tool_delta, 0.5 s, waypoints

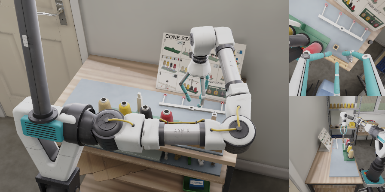R 175 922 973, 0 100 -1, 96 -1 -28, 40, tips 0 -26 199, 23 14 199, -23 13 200. Base. Camera 1103, -3 68 74, 100 4 0

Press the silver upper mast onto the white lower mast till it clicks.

R497573519501501499501t500501500i500500500m500500500 B500500500
